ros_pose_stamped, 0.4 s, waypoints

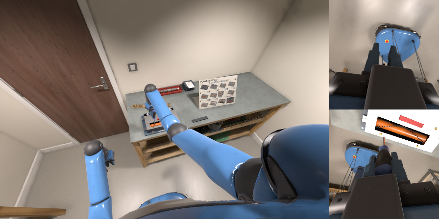R 666 -94 1078, -1 0 -100, 48 -88 0, 30. L 414 235 1005, 0 0 -100, 0 -100 0, 22. Base. Head -16 49. Camera 105 -20 1766, 63 -18 -76, -28 -96 0
right_pose: {position: {x: 0.6661, y: -0.0943, z: 1.0779}, orientation: {x: 0.969, y: 0.246, z: -0.003, w: 0.001}}
right_gripper: {position: 0.0298}
left_pose: {position: {x: 0.4145, y: 0.2351, z: 1.0048}, orientation: {x: -1.000, y: 0.001, z: -0.002, w: 0.000}}
left_gripper: {position: 0.0219}
base: {forward: 0.0000, left: 0.0000, turn_left: 0.000}
head: {pan: -0.279, tilt: 0.856}

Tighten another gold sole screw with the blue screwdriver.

right_pose: {position: {x: 0.6744, y: -0.1383, z: 1.0779}, orientation: {x: 0.790, y: 0.613, z: -0.001, w: 0.002}}
right_gripper: {position: 0.0001}
left_pose: {position: {x: 0.4150, y: 0.2347, z: 1.0049}, orientation: {x: -1.000, y: 0.001, z: 0.000, w: 0.001}}
head: {pan: -0.271, tilt: 0.857}
